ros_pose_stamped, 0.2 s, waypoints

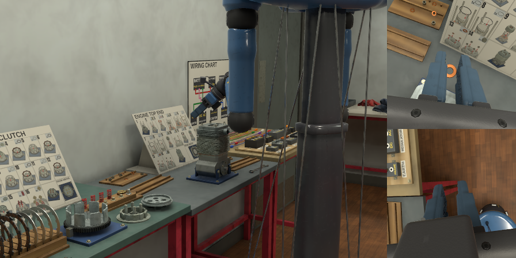R 364 -390 1064, 44 -26 -86, -74 -65 -18, 17. L 436 242 1058, 44 58 -68, 79 -61 -1, 17. Base. Camera -1507 1096 1349, 90 -39 -17, -40 -92 0
right_pose: {position: {x: 0.3643, y: -0.3897, z: 1.0644}, orientation: {x: 0.868, y: -0.419, z: 0.266, w: 0.024}}
right_gripper: {position: 0.0175}
left_pose: {position: {x: 0.4360, y: 0.2422, z: 1.0582}, orientation: {x: -0.823, y: -0.405, z: -0.354, w: 0.181}}
left_gripper: {position: 0.0167}
base: {forward: 0.0000, left: 0.0000, turn_left: 0.000}

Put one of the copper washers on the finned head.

right_pose: {position: {x: 0.3645, y: -0.3894, z: 1.0646}, orientation: {x: 0.868, y: -0.419, z: 0.266, w: 0.024}}
left_pose: {position: {x: 0.4378, y: 0.1970, z: 1.0681}, orientation: {x: -0.836, y: -0.385, z: -0.353, w: 0.166}}
left_gripper: {position: 0.0082}
base: {forward: 0.0006, left: -0.0001, turn_left: 0.000}
